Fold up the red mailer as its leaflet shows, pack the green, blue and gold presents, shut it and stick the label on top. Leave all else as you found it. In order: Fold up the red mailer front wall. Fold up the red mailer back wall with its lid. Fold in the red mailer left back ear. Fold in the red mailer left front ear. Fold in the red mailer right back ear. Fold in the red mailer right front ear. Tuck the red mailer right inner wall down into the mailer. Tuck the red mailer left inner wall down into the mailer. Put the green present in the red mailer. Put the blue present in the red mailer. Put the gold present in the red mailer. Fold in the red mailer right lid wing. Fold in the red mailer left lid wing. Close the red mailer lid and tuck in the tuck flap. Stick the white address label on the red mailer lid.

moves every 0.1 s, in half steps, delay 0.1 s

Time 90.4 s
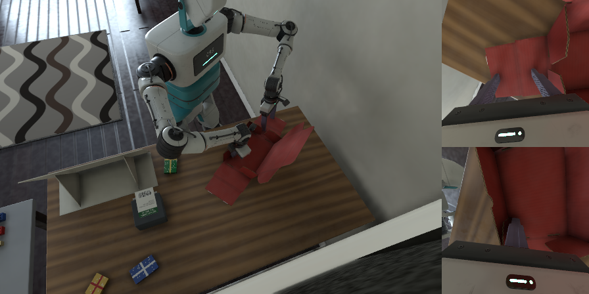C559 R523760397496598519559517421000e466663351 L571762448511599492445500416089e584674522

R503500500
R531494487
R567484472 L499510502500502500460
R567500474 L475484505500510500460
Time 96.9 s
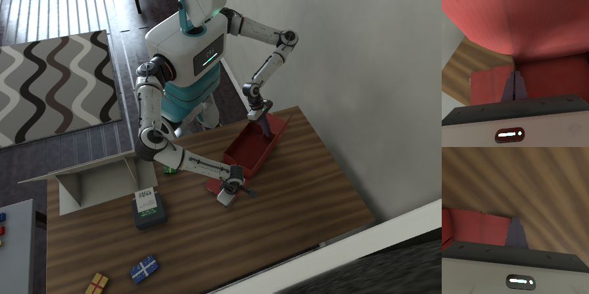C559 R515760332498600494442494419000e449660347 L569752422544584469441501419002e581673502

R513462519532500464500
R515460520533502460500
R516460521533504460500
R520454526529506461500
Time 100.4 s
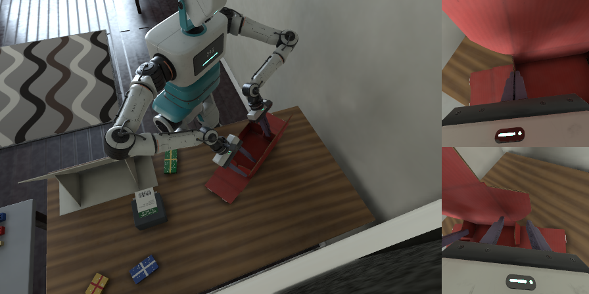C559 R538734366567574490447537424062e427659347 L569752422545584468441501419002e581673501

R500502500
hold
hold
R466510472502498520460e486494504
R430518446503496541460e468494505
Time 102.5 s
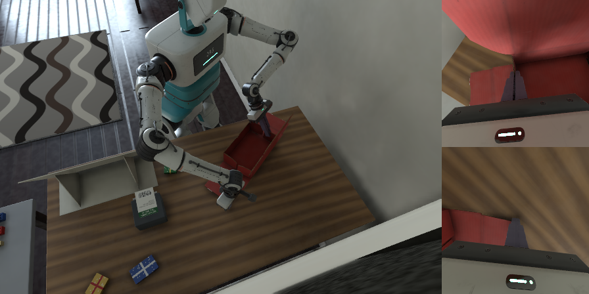C559 R516763332499600498443498418000e452661347 L569752422545584468441501419002e581673501

R507478508526500477500
R507474508529500474500
R508472509530502473500
R510470510530502470500
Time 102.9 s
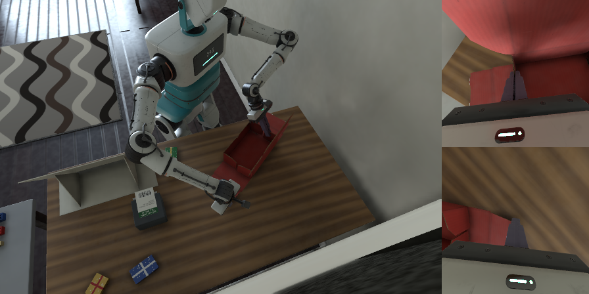C559 R517758334516597518444524421000e442663346 L569752422545584468441501419002e581673502

R510464513524504468500
R511462514518508468500
R508474509511506480500
hold
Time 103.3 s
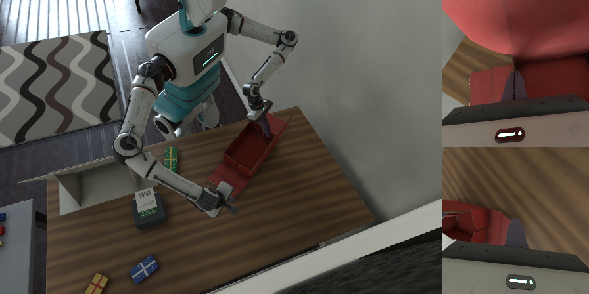C559 R519750337538587533450549429000e431666346 L568752422544584468441501419002e581673502

hold
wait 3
R503502500
hold
hold
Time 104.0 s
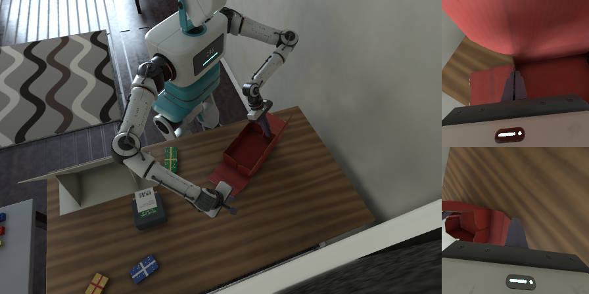C559 R519750337539586533450550429000e430667346 L568752422545584468441501419002e581673501

R504480511501504493500e477488502
R507460523500508487500
R512452530497510485500
R520452532494510485500
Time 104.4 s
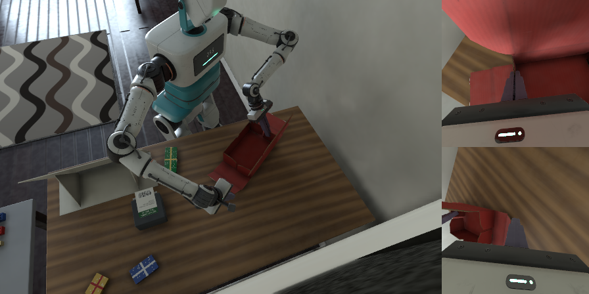C559 R520745339544584532450552431000e425665347 L568752422544584468441501420002e581673501

R528454535493510487500 L499518507
R530458540490508490500
R532462544483508492500
R535468546477510497500
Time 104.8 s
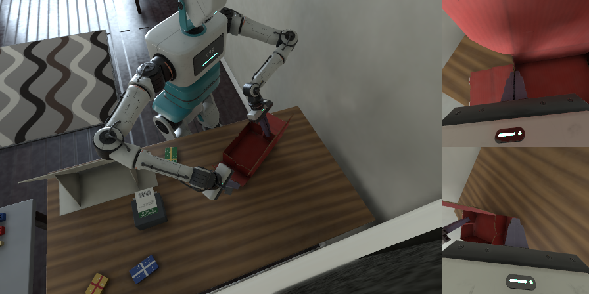C559 R525735347554581523450553431000e417663349 L568752422544584468440501420002e581673501

R537476550476510498500
R540482553477508497500e529480493
R541492554481508495500
R539502550483508492540
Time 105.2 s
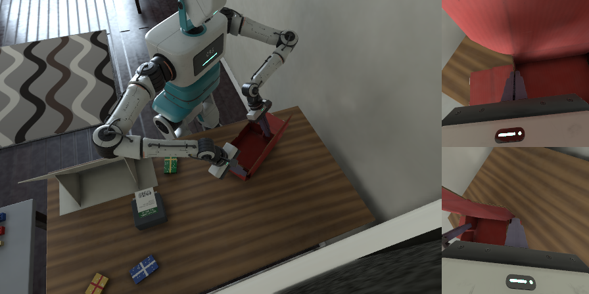C559 R532729358558581504447541426000e420659348 L568752422545583467440501420002e581674501

R525524530484508487540
R510540510487508484540
R500532503493506489540
R498516499498502499540
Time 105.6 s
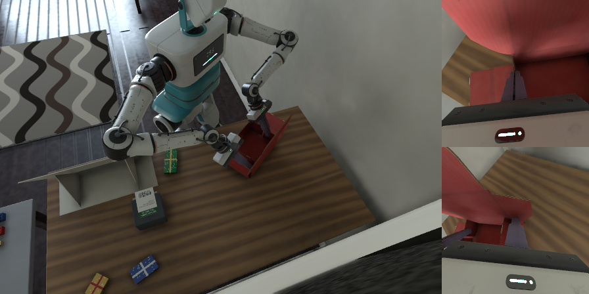C559 R538732366566575490446537424000e426661347 L568752422545583467440501420002e581674501

R498508496502500501540
R500504497502500501535
hold
hold
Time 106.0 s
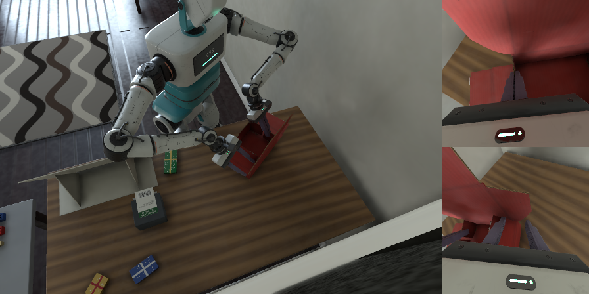C559 R537734366566574489446538425062e425662347 L568752422545583467440501420002e581674502

hold
R513522519493506492500
R525540539486512486496
R523548539482510488500
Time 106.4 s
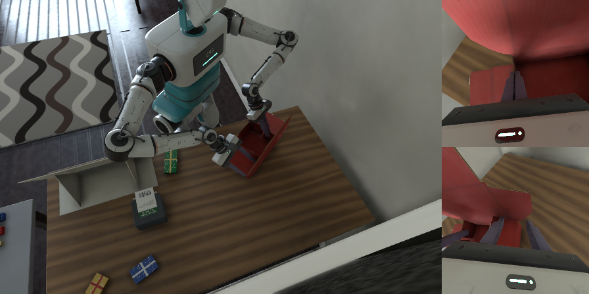C559 R538735367568572487446537425062e427664347 L568752422545583467440501420002e581674501

R515544525478506492491
R507542513473504501500e567534503
R500542500470504512488
R495544493468502518500
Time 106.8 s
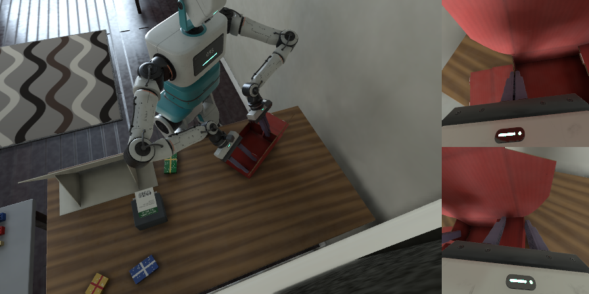C559 R541743373571564470443528423054e441674347 L568752422545583468440501420002e581673501

R491548495471498517483
R490544490481500513500
R493542497492498509500
R490536490497498507500
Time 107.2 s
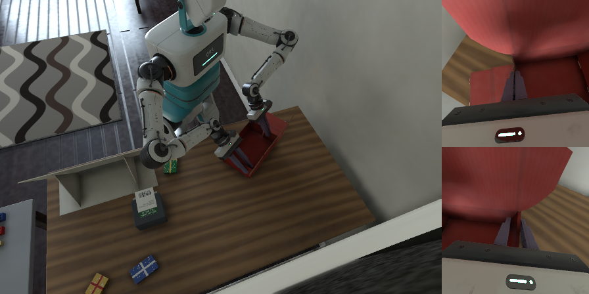C559 R539750371565562456441505420027e451679349 L568751422545584468441501419002e581673502

R490530487498500506500
R493518489497502503500
hold
R500504497
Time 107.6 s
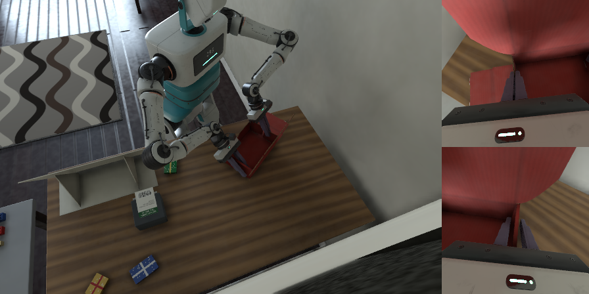C559 R538756370563563454441501419026e452681349 L568751422545584468441501419002e581673502

R500504497500500503480
hold
hold
R501502498500500500500
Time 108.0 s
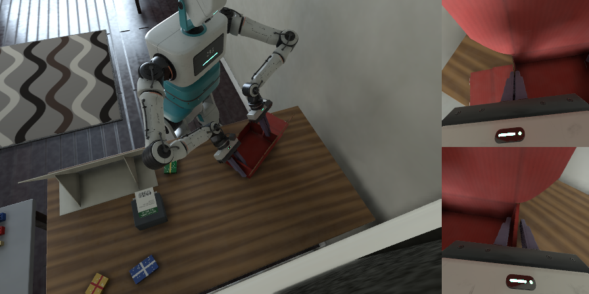C559 R538756370563563454441500419026e452681349 L568751422545584468441501419002e581673502

hold
hold
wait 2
R503500497497500495500
R503500497493500492500e503508503
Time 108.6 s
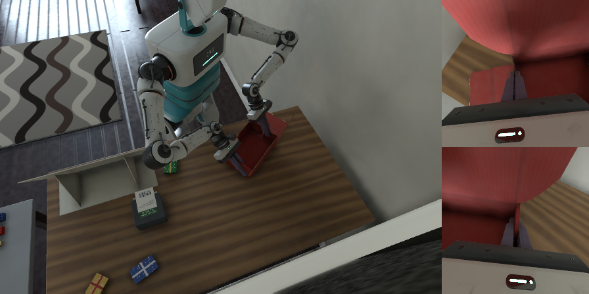C559 R538756370563563454441500419009e452681349 L568752422545584468441501420002e581673501

R504502498492500488500
R504502498490500487500
R504510498492500488507
R503516500495500491500
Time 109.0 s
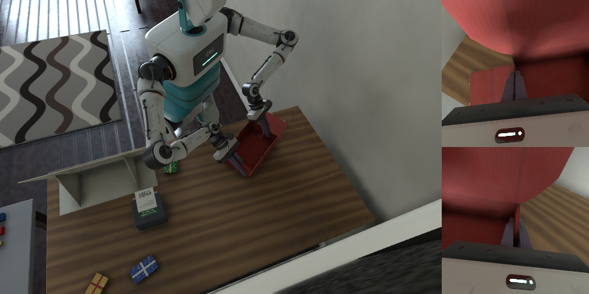C559 R538756370566558452441500419009e452682350 L568752422545584468441501420002e581673501

R503524500
R503530500493500492500
R501536498493500492500
R501540498493500489500
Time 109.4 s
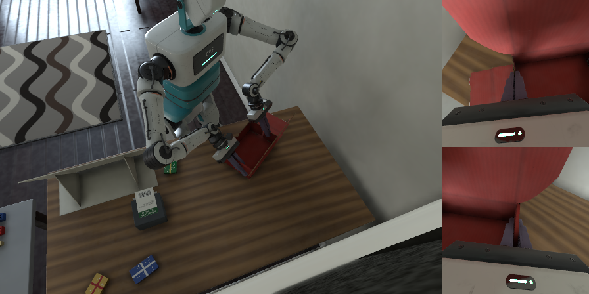C559 R538756369567556451441500419009e452684350 L568751422545584468440501420002e581673501

R504536498490500487500
R504532498487500484500
R505532497485500483500e516536513
R504532498488500483510e514536514
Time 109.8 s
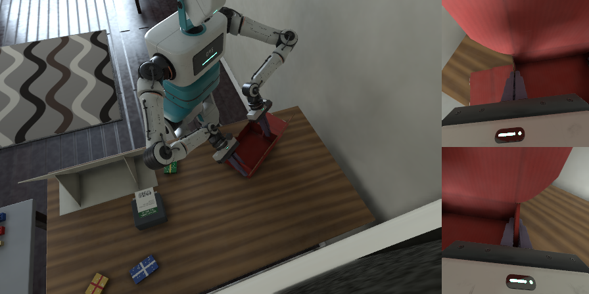C559 R538756369568554450441500419010e452685350 L568751422545584468441501419002e581673501

R503534497490500484505
hold
R498538493489504488500
hold
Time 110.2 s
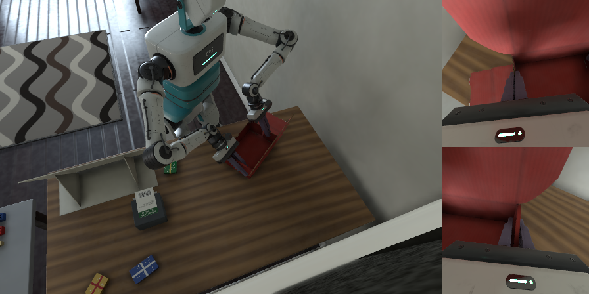C559 R539756370570553452442502418015e452684350 L568751423545584468441501420002e581673502

R498536493
R499532494486504489519
R497520495489504491500
R497506495491504492500
R498490496491504492500
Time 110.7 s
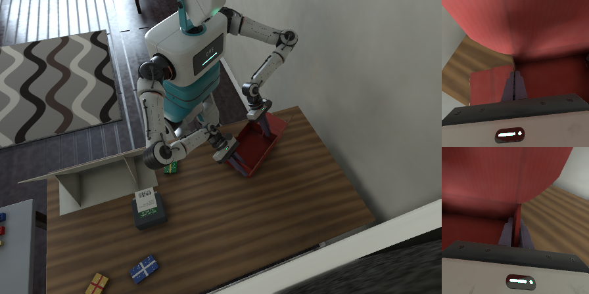C559 R539756370569555452442501418015e452684350 L568752423545584468441501419002e581673502

R498478496492502494500
R500480497
hold
hold
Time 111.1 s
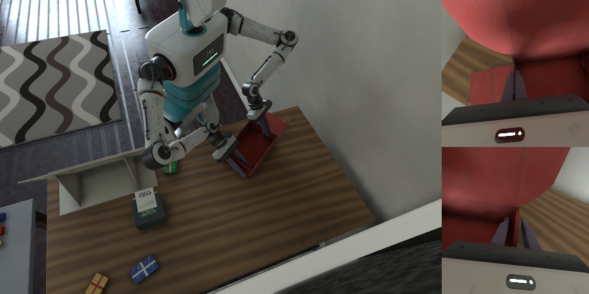C559 R538753370569553450441500419034e451683350 L568752423545584468441501420002e581673502

hold
hold
hold
R501502496
hold
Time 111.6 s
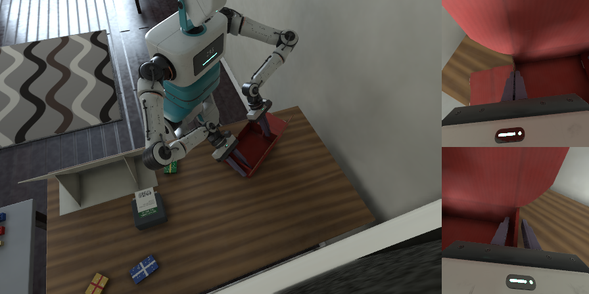C559 R538752370569551450441500419034e451684350 L568752423545584468441501420002e581673502

hold
hold
R501510496505500507492
R501518496510500513500e505482497
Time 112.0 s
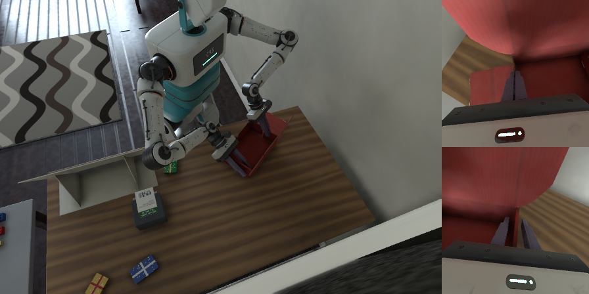C559 R538752370569551450441500419034e451684350 L568752423545584468441501420002e581673502

R501520496510500516500
R501520498510500513500
R500514500507500508500
hold
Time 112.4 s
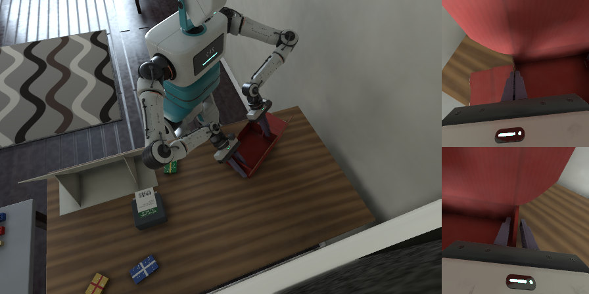C559 R538756369564561454441500419027e452680349 L568752423545584468441501420002e581673501

R501502498502500501500
R501502498502500501480
hold
hold
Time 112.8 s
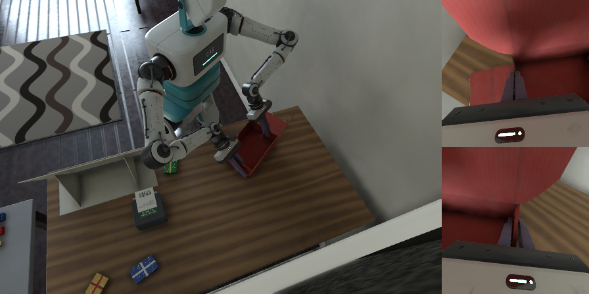C559 R538756369563563455442500419009e452680349 L568752422545584468440501420002e581673501

hold
R501500498500500500497
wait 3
R501500498498500496500
R501500498493500492500
R502500501492500488500
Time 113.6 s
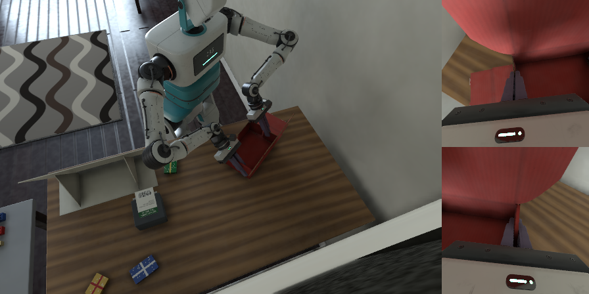C559 R538756369563563454441500419009e452680349 L568752422545584468440501420002e581673501

R502502501490500487508
R502510501490500487500
R502518501493500489500
R500528503495500493500
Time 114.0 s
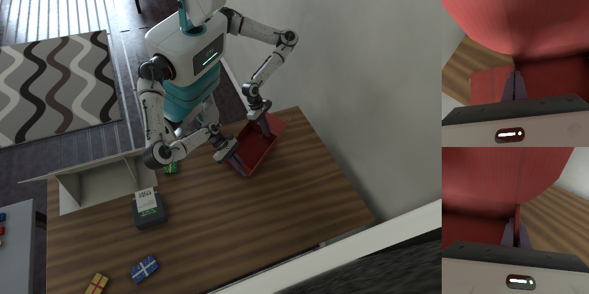C559 R538756369566557451441500419009e452683350 L568752422545584468440501420002e581673501

R500536503493498492500
R500542503495498491500
R500546503493498489500e511534512
R502540501489498486500
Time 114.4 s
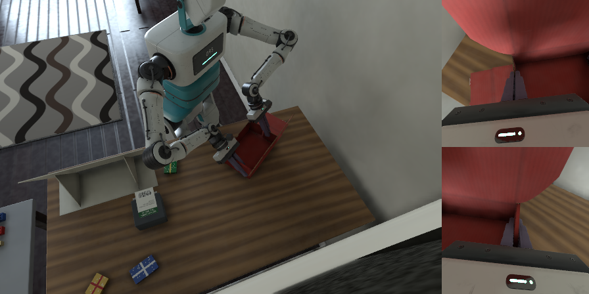C559 R538756369567556451441500419010e452684350 L568752422544584468440501420002e581673501

R503534500485500480500
R504528498482500475500
R500528497482502475500
R497534497486502479500
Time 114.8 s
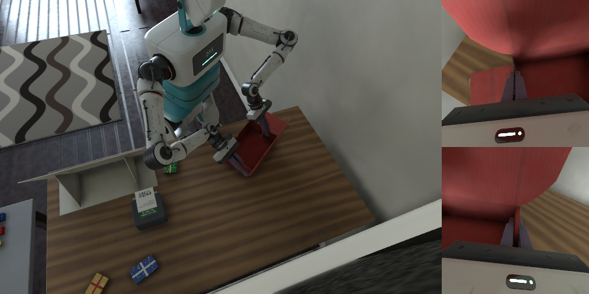C559 R540754369571549450442500418010e452685350 L568752423545583468441501419002e581673501

R494540498490502484510
R493542499490502487504
hold
hold
hold
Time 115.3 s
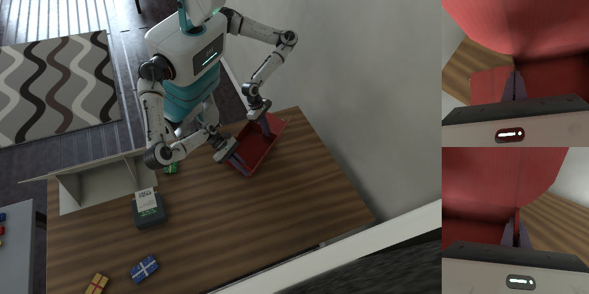C559 R540753369572547449442501419010e452686351 L568752423545583468441501419002e581673502

hold
R493542497488504490520
R490532497491504495500
R488518498496504499500
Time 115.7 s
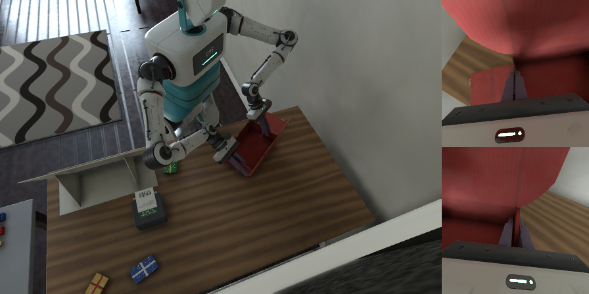C559 R540754369572548451443501418015e451685350 L568752423545583468441501419002e581673502

R490500500496504499500
R493486499496502499500
R497486497497502497500e503494500
hold
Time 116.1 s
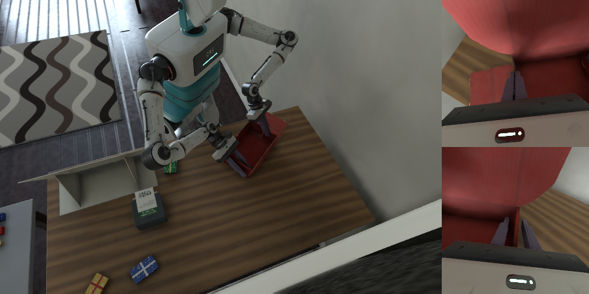C559 R538753370569553451442500419035e451684350 L568752423545583468441501420002e581673502

hold
hold
hold
R500512497505500507492
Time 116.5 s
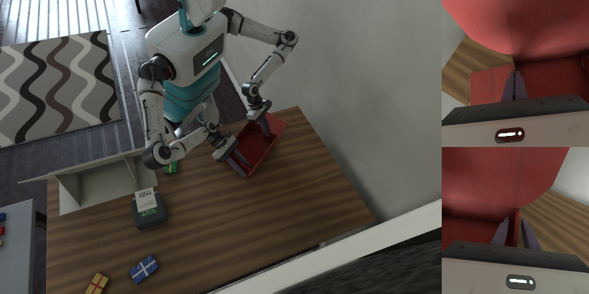C559 R538752369570551450441500419035e451683350 L568752423545583468441501420002e581673501

R500518497510500513500
R500520497510500516500
R498520499510500513500
R500512500507498508500
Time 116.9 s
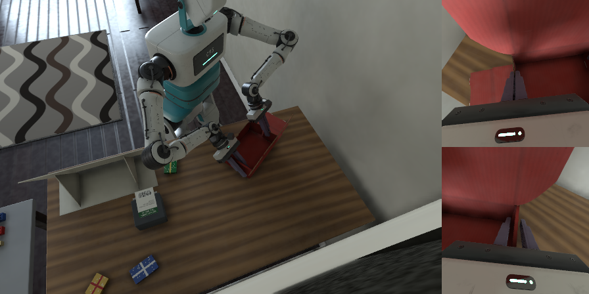C559 R538755369565560453441500419027e451681349 L568752423545583468441501420002e581673501

R500506500
R500504500500500503500
R500504500500500503480
R501502498
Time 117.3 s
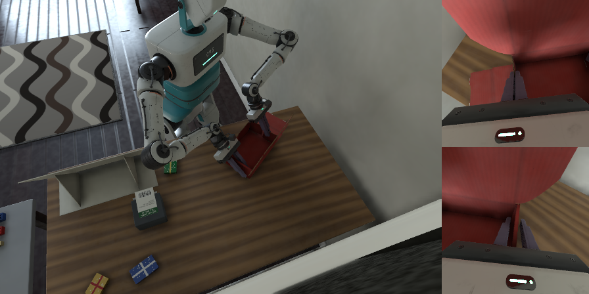C559 R538756370563563455442500419017e451680349 L568752423545583468441501420002e581673501

hold
R501500498501500498500
R501500498501500498497
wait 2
R501502498498498496500
R503502497493498492500
R503502497492498488500
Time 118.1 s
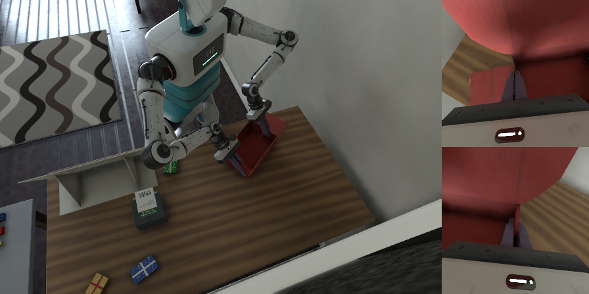C559 R538756369563563454441500419009e451681349 L568752422545583468440501420002e581673501

R503504497491498485508
R501510498491498485500
R501518498493498489500e503518505
R501526498495498493500
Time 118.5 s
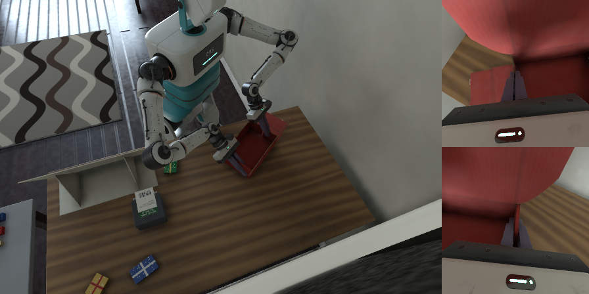C559 R538756369567557452441500419009e451683350 L568752422545583468440501420002e581673501

R501534498495498491500
R500538500
R500544500495498491500
R500544500
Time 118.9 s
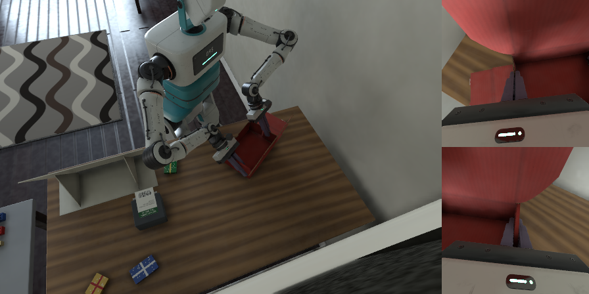C559 R538756369567556451441500419009e452684350 L568752422544583468440501420002e581673501

hold
hold
R503540497489498486500
R504540495485498483500
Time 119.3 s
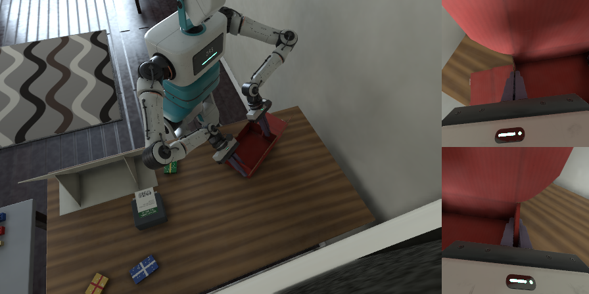C559 R538757369567556452441500419010e451684350 L568752422545583468440501420002e581673501

R504540495486498479500
R497544495485502480500
R494550495488502483500
hold
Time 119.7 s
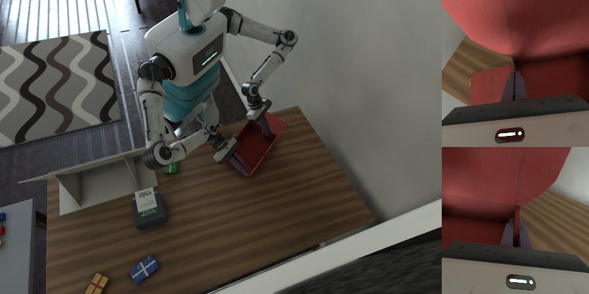C559 R540755369571550450443499418010e451686350 L568752423545583468441501419002e581673501

hold
hold
hold
R490558497493502489510
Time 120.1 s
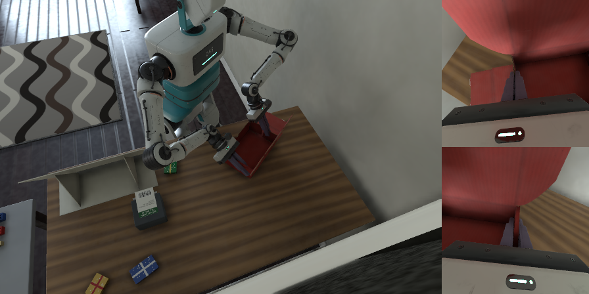C559 R540754369572549450443500418010e451686350 L568752423545583468441501419002e581673501

R490558497493502489504
hold
hold
hold
hold
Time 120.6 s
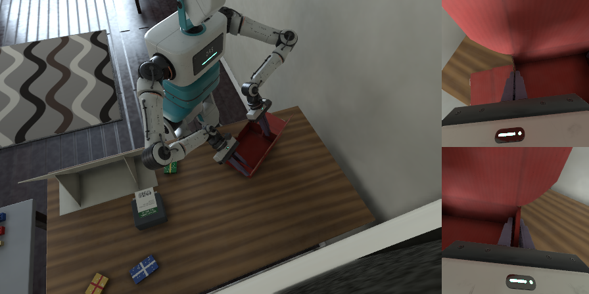C559 R541754370572549452444501417015e451685350 L568752423545583468441501419002e581673502

R488554493492506491519
R487540494495506493500
R487522497497506497500e508516506
R488500498497504497500e506502502
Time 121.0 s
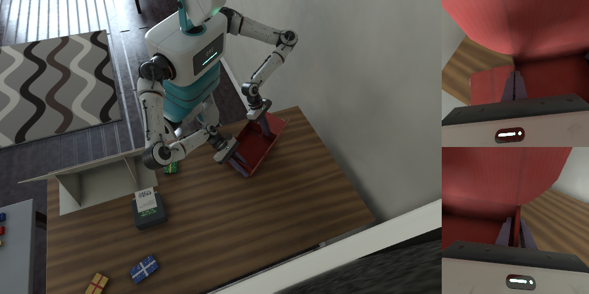C559 R540755370570553452443501418033e451685350 L568752423545583468441501419002e581673502

R496478499494502495500
R501476498
hold
hold
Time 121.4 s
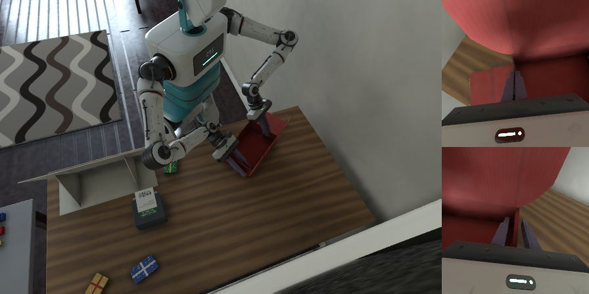C559 R538752370569553451442500419034e451683350 L568752423545584468441501419002e581673502

hold
R497504500510500513500 L502518501506502499530
R492506504520500526500 L500514503
R492504507523500532500 L490494510
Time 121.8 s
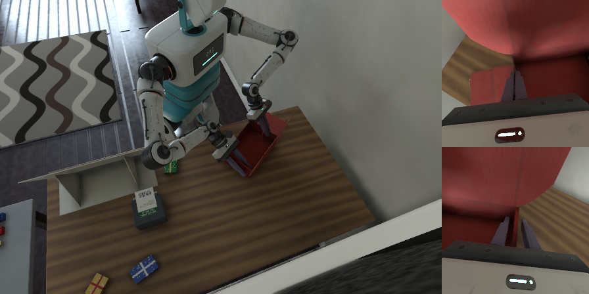C559 R538752370566559453442500419034e451682349 L568752423545584468441501419002e581673502

R490504510525500533500e505452491 L481470521
R488502511526500531500e508450493 L487444536506500502500
R490502510523500529474 L504442552509498505500
R495502506513500519500 L531456561517498514500
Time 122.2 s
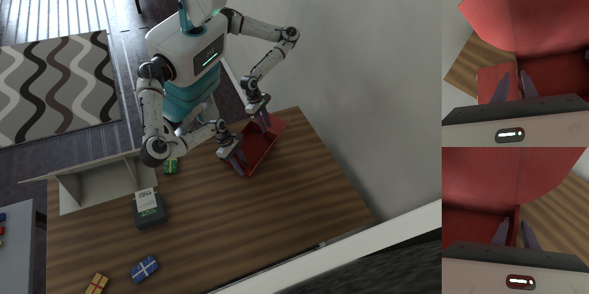C559 R535753372549580465442500419034e451672348 L565744429543585471440503420032e582670503

R497502503 L551474564524496522468
R499502502502500501500e498500499 L562490563527496524500e510470567
Re498498499 L567502557527496524500e504480549
L572518548526494521500e502496532
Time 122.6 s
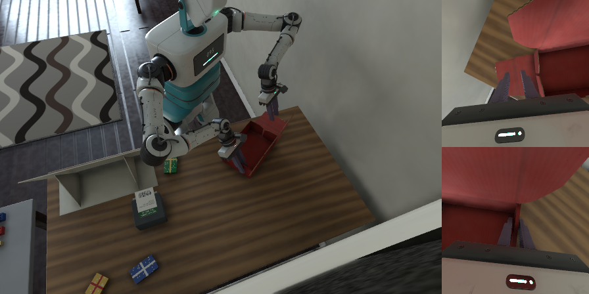C559 R535753372544584469442500418010e452669347 L576739443529595487441507419024e585662518

L572534538526494521500
L573544534528496523500
R500502500500500500497 L567540528524498522500
L542524518514498511500
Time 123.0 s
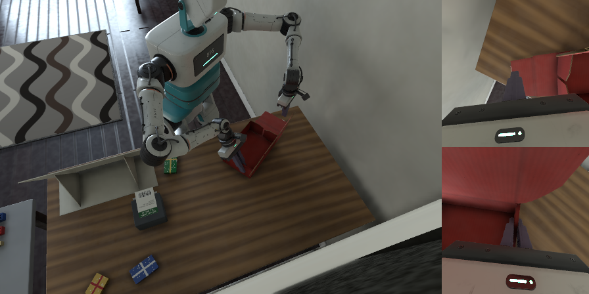C559 R535753372544584469442500419009e452669347 L592746452511599507443513419000e585663521

hold
L502500501501500498500
L500500500
hold
L503506500
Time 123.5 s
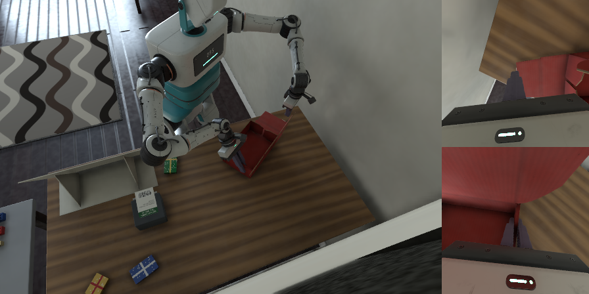C559 R535753373544584469442500419009e452669347 L595748453508599512443514419000e585665519

L519528505
L532550511
L530556511
L518550507e498518496
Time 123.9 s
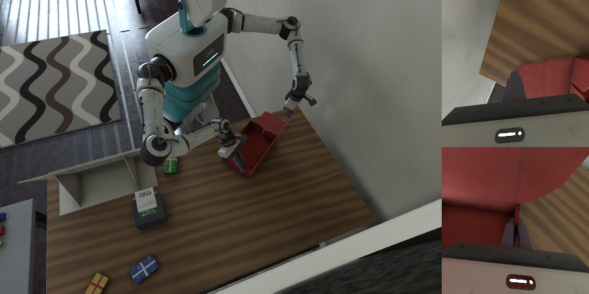C559 R535753373544584469442500419009e452669347 L599754454508599512443514419000e584668519

L506540502
L501528498
L498516496
L495504493
